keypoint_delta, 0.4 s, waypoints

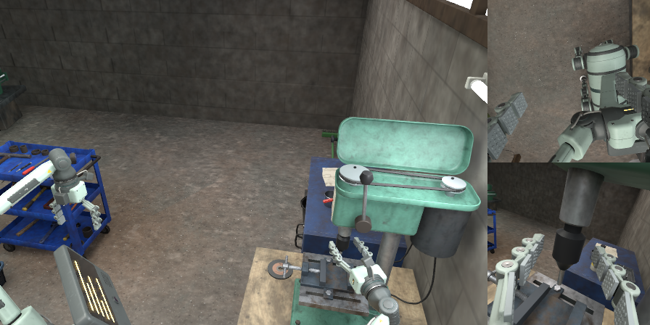R 309 771 818, -21 1 98, 98 0 21, 70. L -531 751 891, 0 100 0, 98 0 -20, 116. Camera 2010, 0 50 86, 100 0 0

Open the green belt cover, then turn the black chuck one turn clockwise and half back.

R497500511503498503503499500 L500500500
